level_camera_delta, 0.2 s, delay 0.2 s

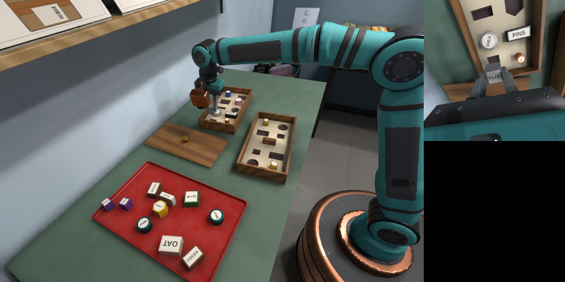R -39 486 773, 0 100 -1, 93 0 -37, 32. Base. Camera 584, -5 66 75, 100 7 0

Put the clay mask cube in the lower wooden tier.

R499511501500500500468 B500500500
